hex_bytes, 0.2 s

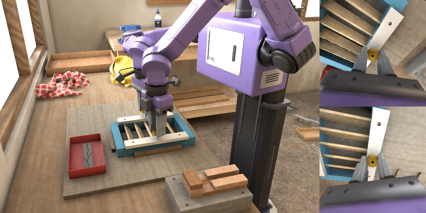R -55 423 887, 0 100 0, -59 0 81, 27. L -12 421 736, 0 100 0, 59 0 -81, 27. Base. Camera 1309, 0 42 91, 100 1 0

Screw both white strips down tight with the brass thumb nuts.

80280181C8077EB631CC1805801821813802622CC2800800800
